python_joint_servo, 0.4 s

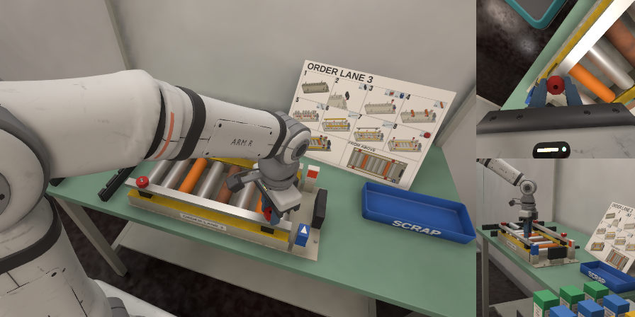R joints 29 2 120 0 57 -166, 398 -190 119, 0 0 -100, 68 73 0, 29. Torso joints 387. Base. Camera 68 -235 616, 66 25 -71, 36 -93 1
arm.servo_j([0.513, 0.040, 2.098, 0.000, 0.998, -2.904])
arm.gripper.move(0.029)
torso.move(0.387)
base.move(0.000, 0.000, 0.000)

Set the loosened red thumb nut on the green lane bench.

arm.servo_j([0.559, 0.041, 1.988, 0.002, 1.116, -2.844])
arm.gripper.move(0.000)
